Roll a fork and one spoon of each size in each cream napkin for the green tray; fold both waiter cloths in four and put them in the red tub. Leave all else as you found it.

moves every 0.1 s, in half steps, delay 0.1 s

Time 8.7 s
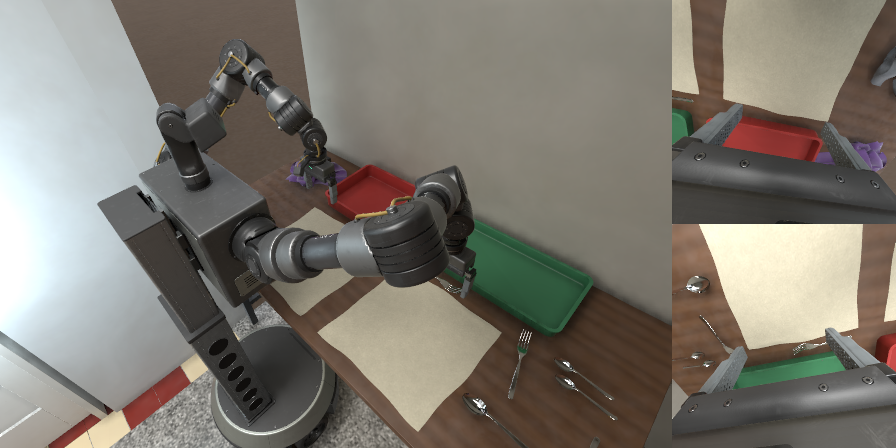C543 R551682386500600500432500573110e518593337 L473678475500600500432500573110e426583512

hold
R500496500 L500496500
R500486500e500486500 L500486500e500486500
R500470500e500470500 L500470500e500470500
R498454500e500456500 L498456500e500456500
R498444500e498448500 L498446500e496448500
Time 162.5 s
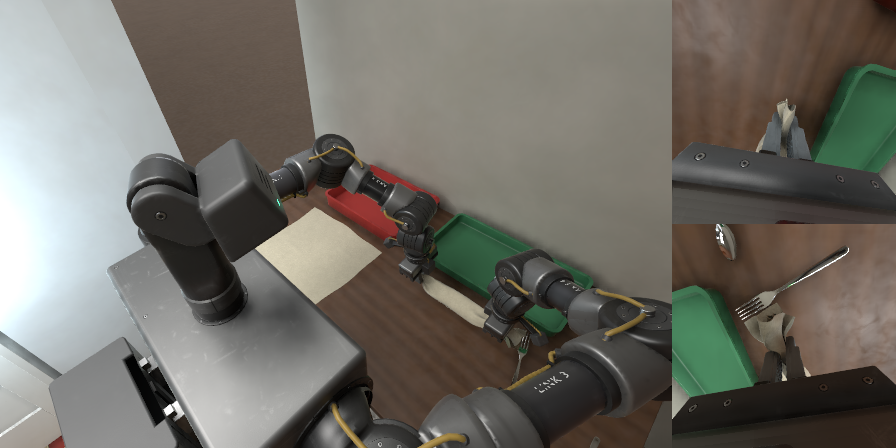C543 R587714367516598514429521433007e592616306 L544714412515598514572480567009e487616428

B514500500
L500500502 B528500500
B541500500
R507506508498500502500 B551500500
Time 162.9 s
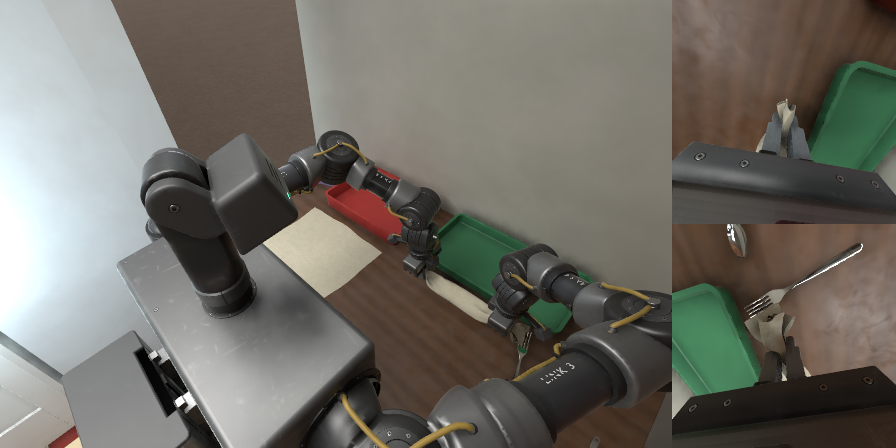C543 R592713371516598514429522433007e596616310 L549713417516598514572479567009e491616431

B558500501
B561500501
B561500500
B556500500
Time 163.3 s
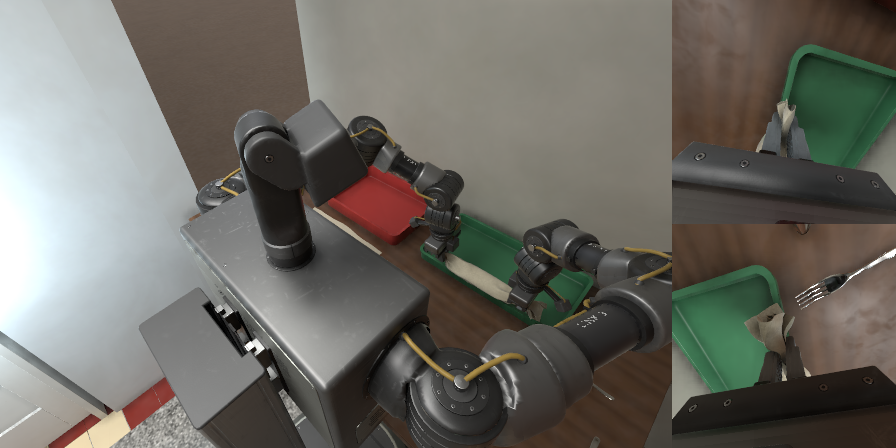C543 R610714388515598514429520433007e612615325 L567714434515598514571480567009e507616446

B548500500
B536500500
B523500500
L494494494502500498500
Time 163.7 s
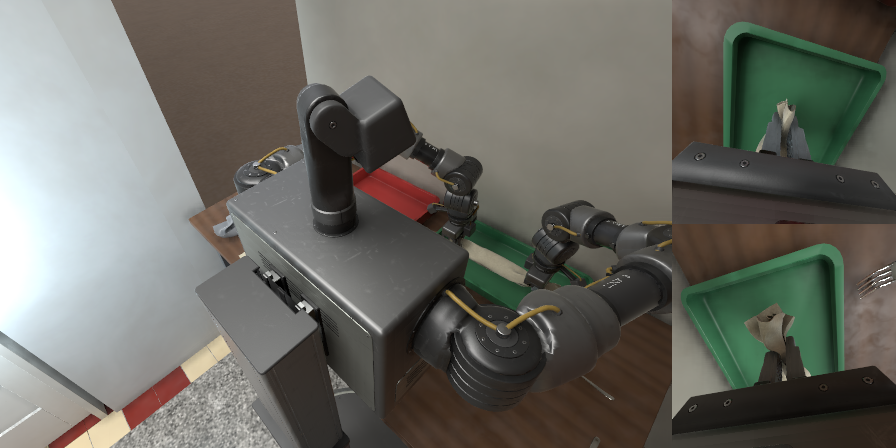C543 R623714400515598513429520433007e627615339 L580714445515598513572480567009e522616460

hold
hold
hold
hold
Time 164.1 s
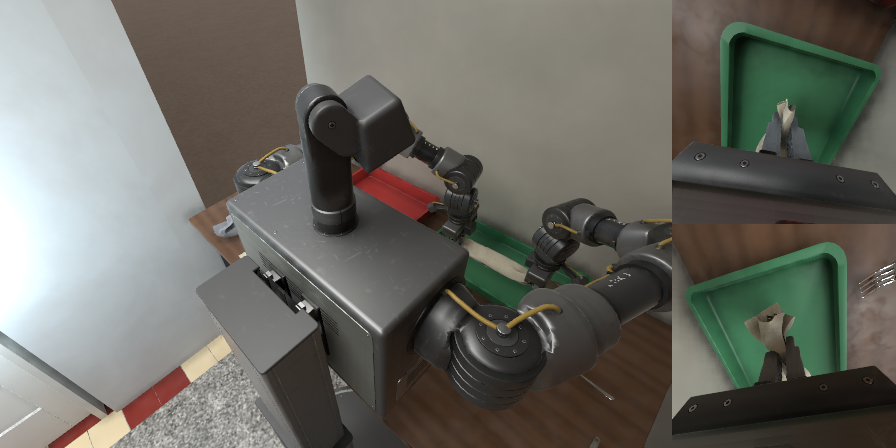C543 R624713401516598514429521433007e628615341 L581713446516598514571479567009e524616462

hold
hold
hold
R502498502 L502498502
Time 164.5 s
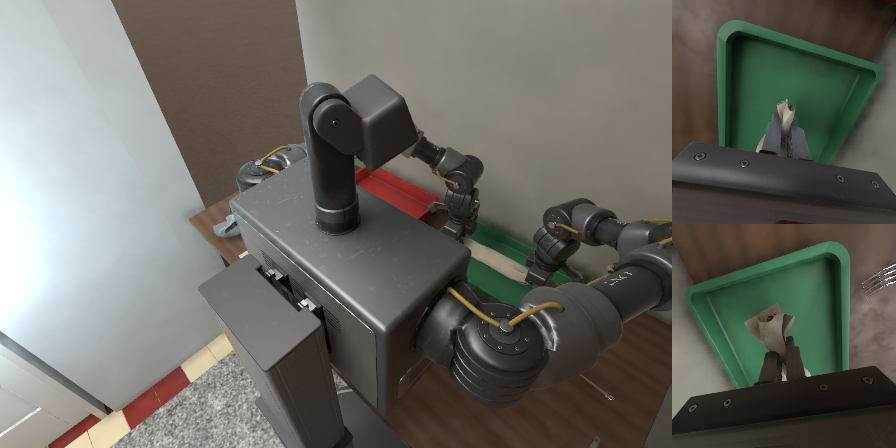C543 R624714401515598514429520433007e628615340 L581714447515598514571479567009e524616462

R509500507 L509500507
R517504517502500498500 L517504515502500498500
R522506522504500498500 L522504520
R526506526504500496500 L526504526504500496500
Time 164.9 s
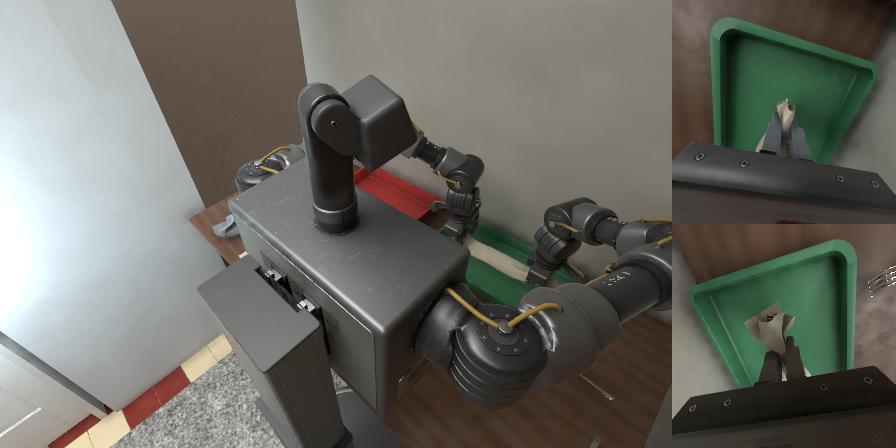C543 R626714403516598514429521433007e628616341 L583714448516598514571478567009e524616461

R526504526504500496500 L528504528504500496500
R528504526504500496500 L528504528504500496500
R530504526504500498500 L528504528504500496500
R530506528504500498500 L528506526
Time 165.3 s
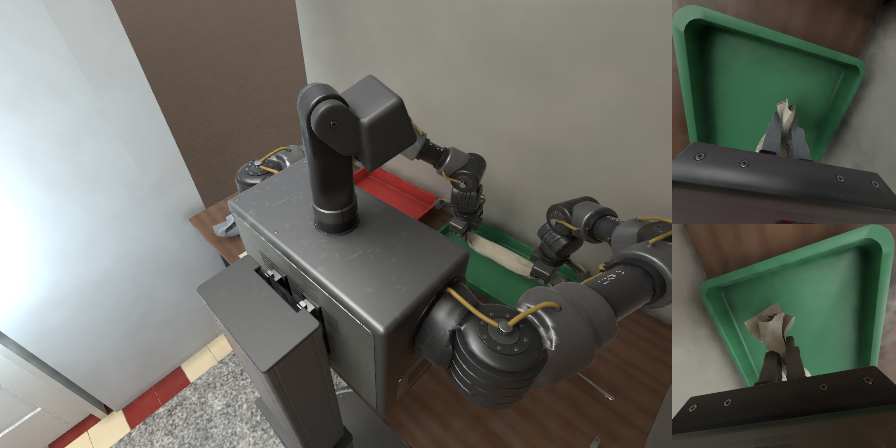C543 R631715408518597516429524434007e627617343 L588715453518597516571476566009e525618459

R528506528504500496500 L528508526504500498500
R524510522504500496500 L524510524504500498500
R519514519504500496500 L519514519504500496500
R515520513504500498500 L515518513
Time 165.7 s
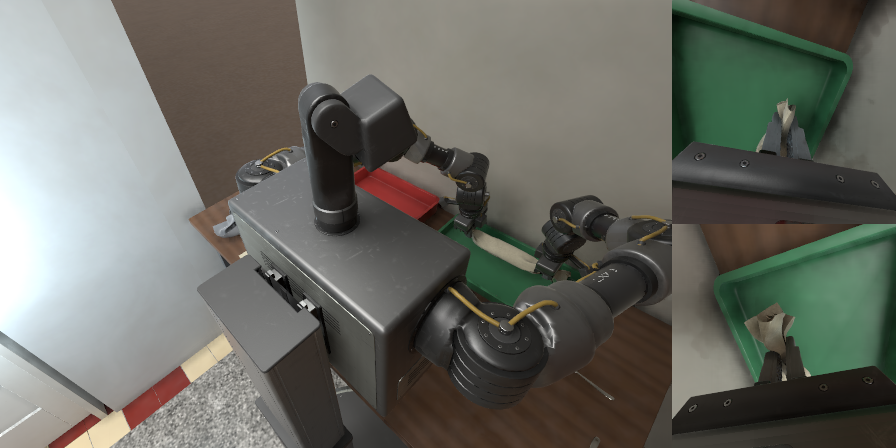C543 R636717412520596518430527434007e625619346 L593717458519596518570473566009e527620457

R511524511 L511522511504500496500
R511526509504500498500 L509526509
R509528507 L509528507
R508526505502500496500 L509526507502500498500
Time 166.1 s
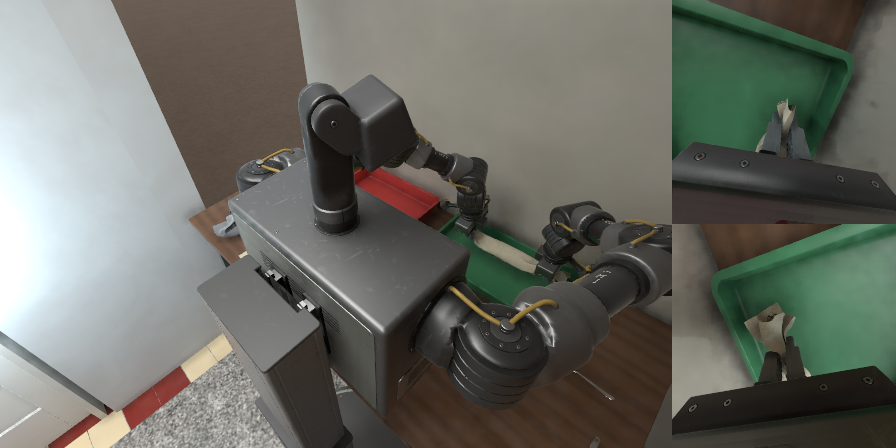C543 R638721415521596520430529435007e624623348 L595721460521596520570471565009e528623455

R506524506 L506524506
R504522504 L504524504502500498500
R502520504502500500500 L502520504
R502518504 L502520502
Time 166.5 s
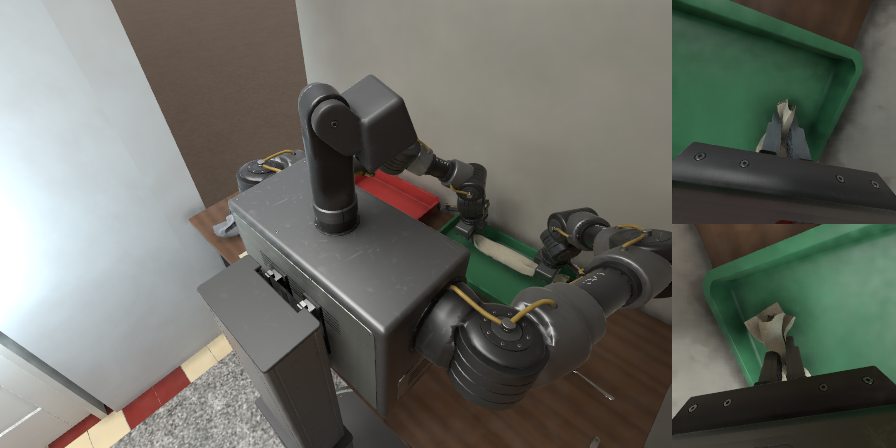C543 R640726416522595521431530435007e623627349 L597726461522595521570470565009e529628453

R502518502e494508506 L502516502
R500514500 L502514500
R500508500 L500508502
R500504500
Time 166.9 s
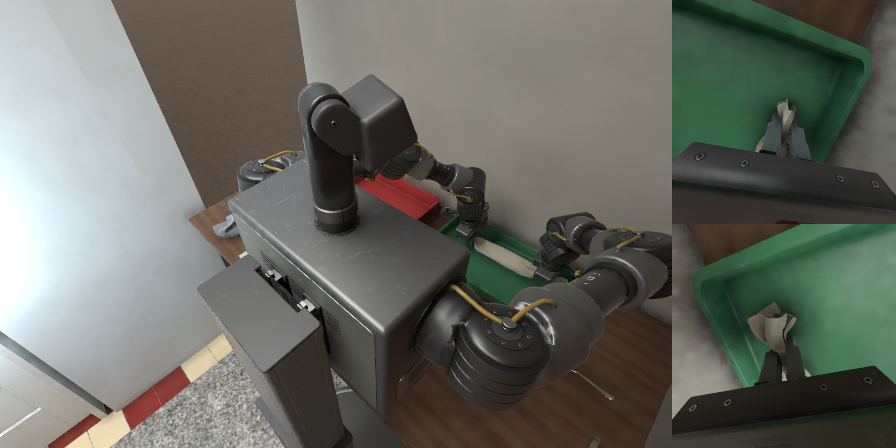C543 R640729416522595521431531435007e622628350 L597729462522595521569469565009e529630451

hold
L500500500
hold
hold
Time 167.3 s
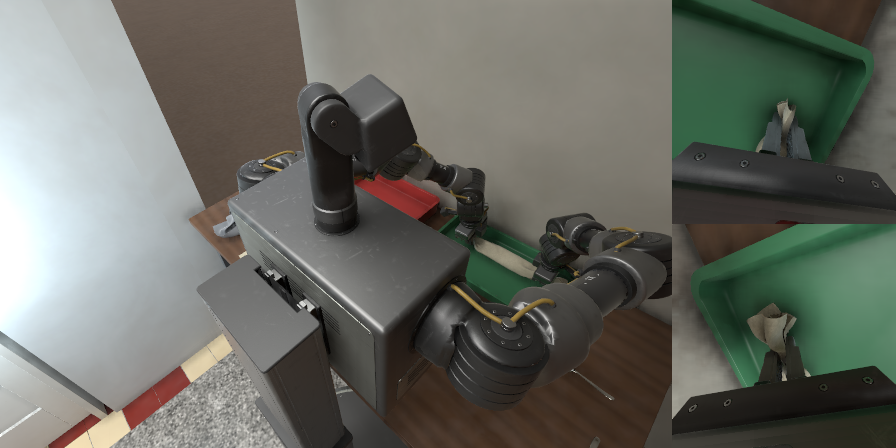C543 R640730416522595521431531435007e621629350 L597730462522595521569469565009e529631451

hold
hold
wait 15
R498500500500500500510 L500500500500500500508
R498500500498500500515 L500500500500500500514
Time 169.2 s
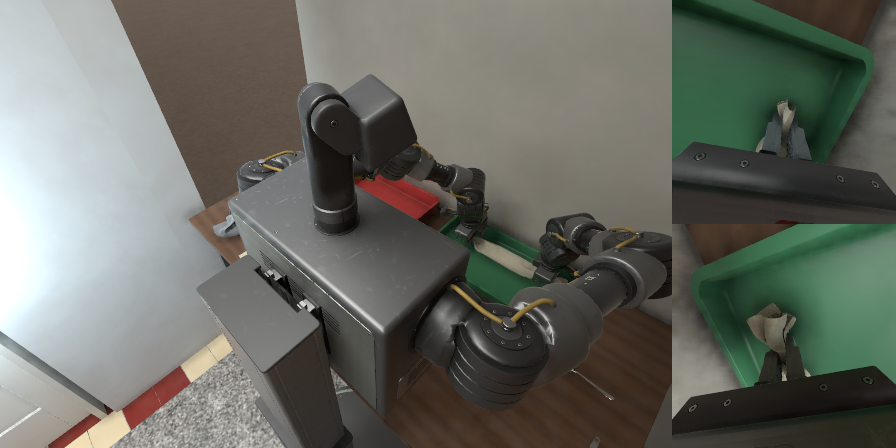C543 R640730416522595521431531435007e621629350 L597730462522595521569469565009e529631451

R498498500 L500498500
R498500498498500500507 L498498498498500502506
hold
R500500498498500502506 L500498500500500502505
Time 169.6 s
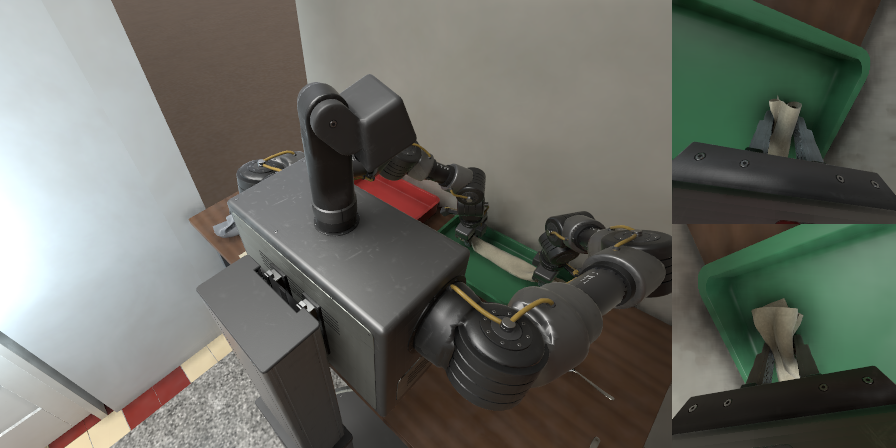C543 R640729416522595521431530435027e621628351 L597729462522595520570470565028e530631451

R500498498 L500496500500500500500
R498498498 L500496500
R498496500 L500494500
R498492500500500500503 L498492498500500500504
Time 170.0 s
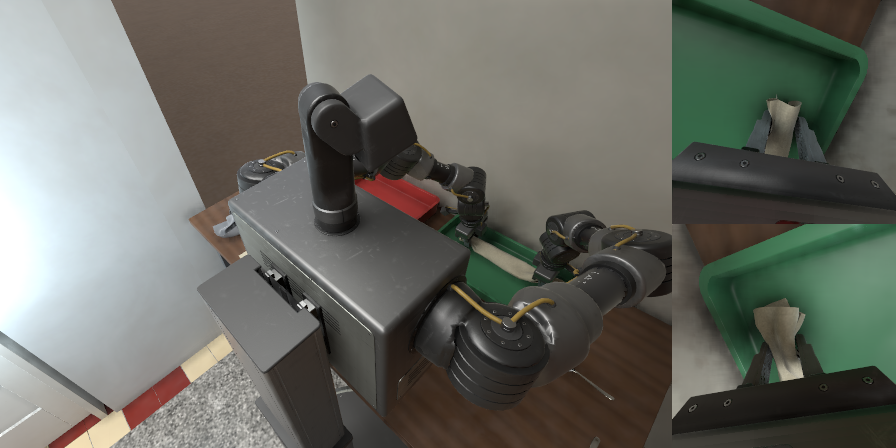C543 R640729416521596520430529434033e621628351 L597729461521596520570471565033e530630451

R498486498 L496488498
R496480494 L496482496
R493472492 L494472494e501472512
R491464493498500500503 L493464490498500502500
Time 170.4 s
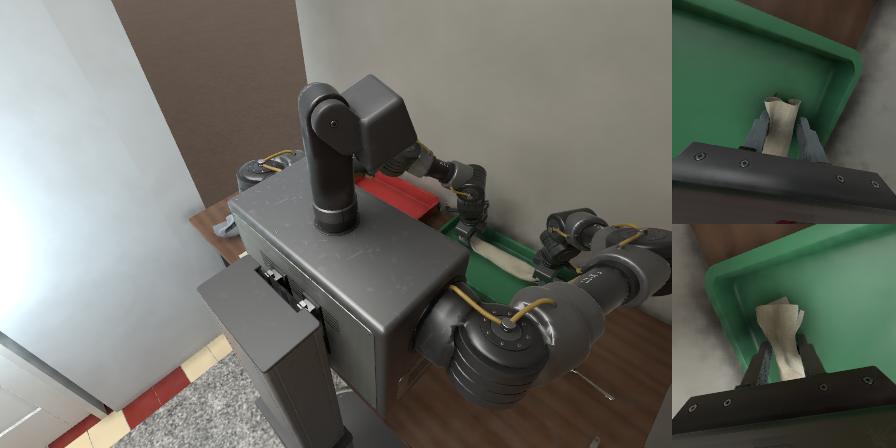C543 R639726415521596520430529435036e622627350 L596726461522596520570470565037e529629452

R491460493 L491460491
R491460491498500502500 L489460493498500502507
R491460489498498502500 L487460493
R491462481498496502500 L481462493498500502516
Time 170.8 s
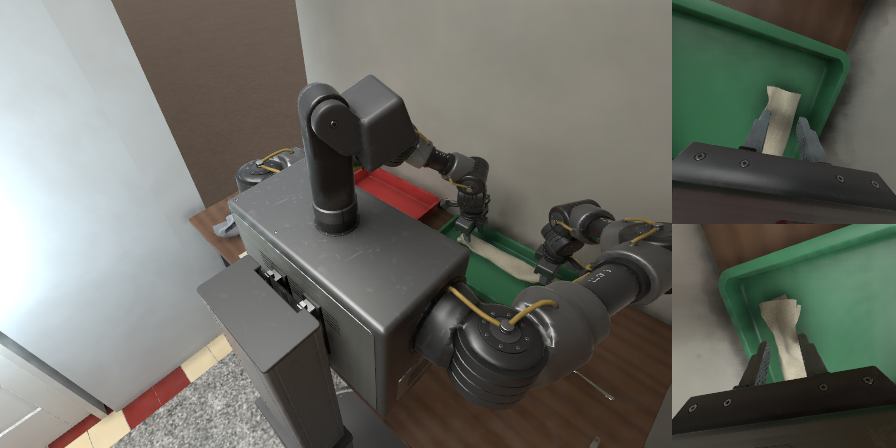C543 R638719414521596519430528434039e624622348 L595719460521596520570472565037e528622455

R491468461494490502500 L465468491496500504500
R493472436492486505500 L445472490494500506510
R492478418488480507500e528464442 L431478487493500509500
R491478412489478509500 L425478490491500509509
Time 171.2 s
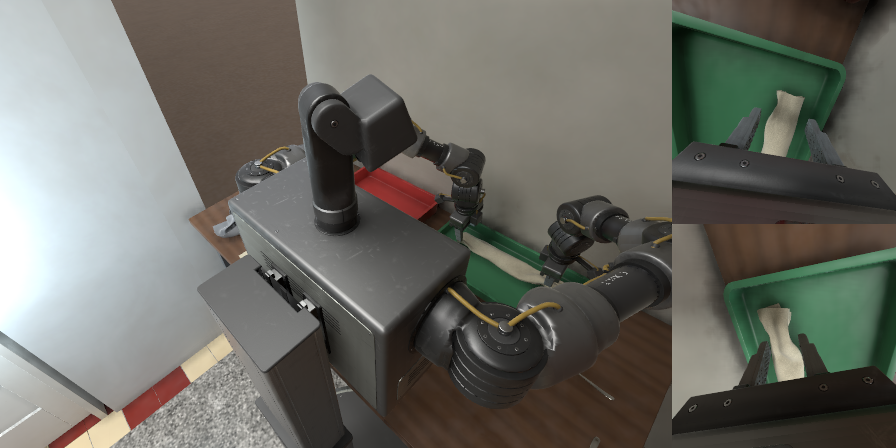C543 R636713406518597517434524429039e628616342 L588713458518597517571475566062e525617460

R491480408487476509500 L421480490491500509500
R491480408487476509500 L421480490491500509509
R491482408486474507500 L421482490491500511500e459476537
R491482406486476507500 L421482488491500511510e461474535
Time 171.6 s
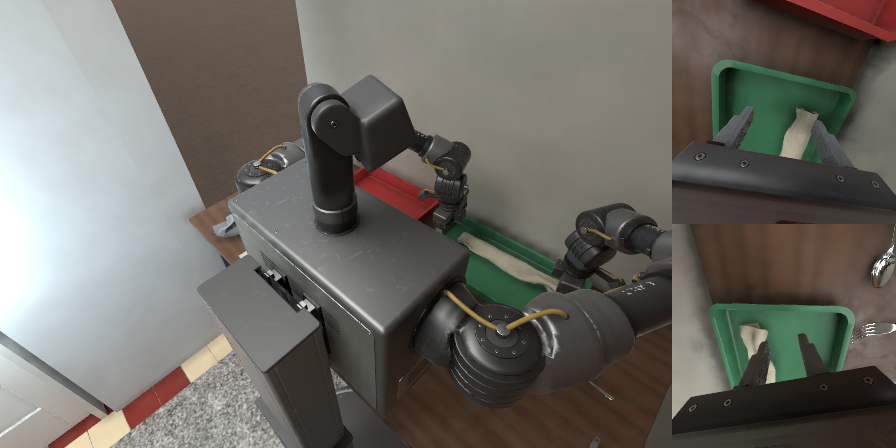C543 R634709389510599511445515418039e632610330 L573709456513598512572482567081e516613469

R491480406488476507500 L421480488491500511500
R491480410489478509500 L423482490493500509500
R492484424488480507500 L435484491493500509500
R494488444490484505500 L451488494
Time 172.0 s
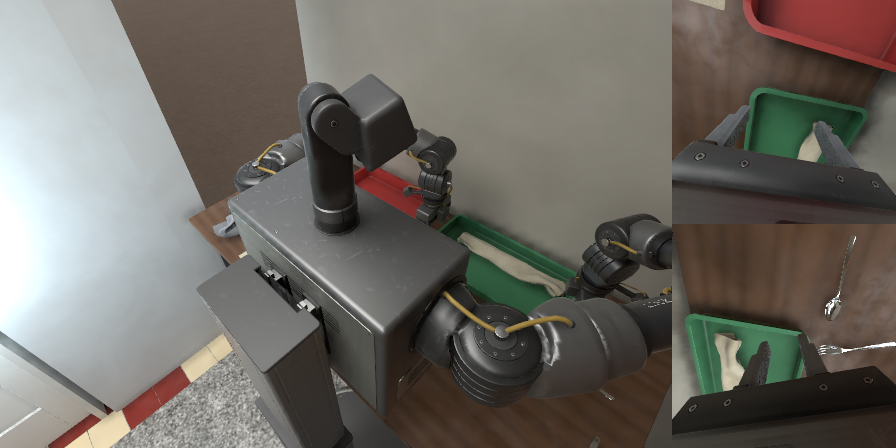C543 R633706373506600506457508410039e635606317 L560706454508599507573489568091e508609475

R498494470 L474494496496500504500
R501496486498496502500 L488498499
R500500498
R500500500 L500500500
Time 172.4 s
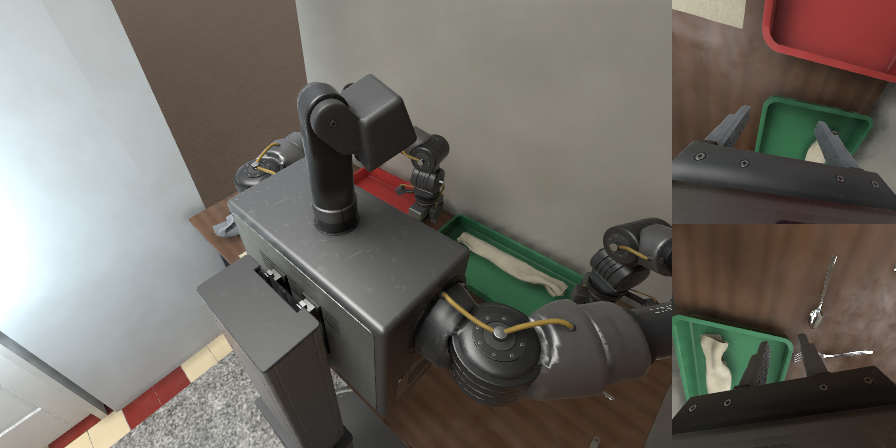C543 R632704366503600502463503407039e636604312 L554705453505600505573493568091e505608478

hold
B497500500
B487500500
B472500500
